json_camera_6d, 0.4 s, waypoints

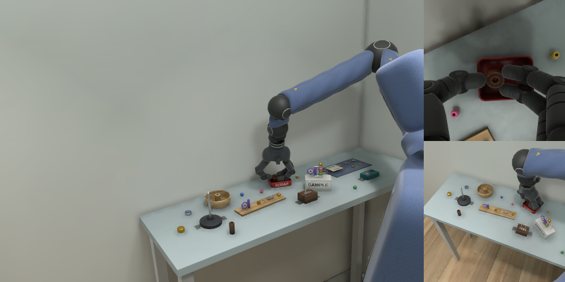R 264 157 1499, 6 79 61, 100 -7 -1, 21, tips 0 -24 157, 15 20 160, -15 19 160. Camera 1505, -8 -95 -30
{"arm": {"position": [0.264, 0.157, 1.499], "rotation": [-0.036, -0.613, 0.789, 0.997, -0.073, -0.011], "gripper": 0.021, "thumb": [0.000, -0.024, 0.157], "index": [0.015, 0.020, 0.160], "middle": [-0.015, 0.019, 0.160]}}

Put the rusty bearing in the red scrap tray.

{"arm": {"position": [0.253, 0.129, 1.484], "rotation": [-0.074, -0.619, 0.782, 0.997, -0.072, 0.038], "gripper": 0.044, "thumb": [0.000, -0.035, 0.158], "index": [0.015, 0.031, 0.160], "middle": [-0.015, 0.031, 0.159]}}
